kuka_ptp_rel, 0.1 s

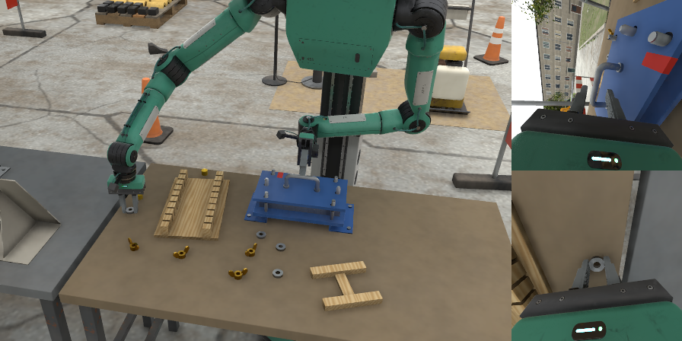R joints 20 50 -37 65 59 -66 -19, 517 -561 862, 1 0 -100, 34 -94 0, 27. L joints -18 5 -67 98 -92 -78 2, 288 -41 996, 96 18 -23, -22 -6 -97, 36. Torso joints 910. Base. Camera 1679 280 1879, -80 -28 -53, -34 94 1

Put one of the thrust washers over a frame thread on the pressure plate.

R: PTP_REL {A1 -0.12, A2 0.34, A3 0.11, A4 0.60, A5 0.09, A6 -0.27, A7 0.25}
R: GRIP(0.0)
L: PTP_REL {A1 -0.73, A2 0.81, A3 0.38, A4 3.04, A5 1.84, A6 0.90, A7 4.34}
